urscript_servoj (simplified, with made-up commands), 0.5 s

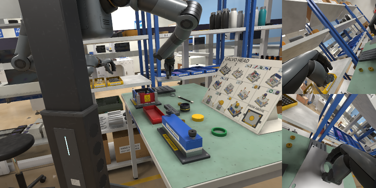R joints 11 70 -47 108 23 -37 56, 526 -325 145, 0 -1 -100, 100 9 0, 38, tips 17 18 123, 26 72 124, 6 73 124, -14 42 57. L joints -10 37 -54 116 -62 -44 88, 436 56 207, 56 -12 -82, -81 14 -57, 12, tips 16 -32 123, 25 -61 124, 6 -61 125, -13 -40 67. Torso joints 861. Base. Camera -687 -522 377, 91 31 -28, 30 -95 -8
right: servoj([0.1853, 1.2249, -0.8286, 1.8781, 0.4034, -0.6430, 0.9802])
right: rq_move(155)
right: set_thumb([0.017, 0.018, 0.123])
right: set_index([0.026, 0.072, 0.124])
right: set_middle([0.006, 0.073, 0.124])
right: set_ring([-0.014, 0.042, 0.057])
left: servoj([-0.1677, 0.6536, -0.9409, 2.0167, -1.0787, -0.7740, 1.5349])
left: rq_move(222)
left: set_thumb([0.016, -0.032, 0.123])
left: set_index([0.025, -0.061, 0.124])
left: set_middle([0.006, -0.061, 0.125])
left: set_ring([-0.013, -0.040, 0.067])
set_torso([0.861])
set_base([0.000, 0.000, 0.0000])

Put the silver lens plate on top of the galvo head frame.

right: servoj([0.3869, 1.3025, -1.0374, 2.0927, 0.6589, -0.5547, 0.5305])
right: rq_move(194)
right: set_thumb([0.019, 0.035, 0.120])
right: set_index([0.025, 0.064, 0.123])
right: set_middle([0.006, 0.064, 0.122])
right: set_ring([-0.013, 0.042, 0.057])
left: servoj([-0.1688, 0.6542, -0.9409, 2.0174, -1.0803, -0.7738, 1.5362])
left: set_middle([0.006, -0.061, 0.124])
set_base([0.000, 0.000, 0.0003])
